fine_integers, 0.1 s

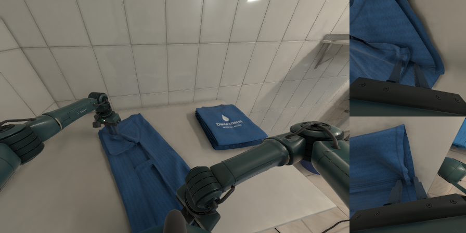R 244 -54 822, 1 2 -100, -76 -65 -2, 30. L 623 335 828, 6 -2 -100, 22 98 0, 30. Base. Head 0 36. Camera 117 0 1301, 81 0 -59, 0 -100 0
24439,-5413,82178,-28326,13114,41,2990,62255,33495,82842,3418,30570,-181,2996,0,0,0,15,6291

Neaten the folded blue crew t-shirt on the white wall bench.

23961,-5692,82178,-28650,12963,177,2993,62452,33995,82842,3416,30554,-175,2996,6,-2,0,34,6294
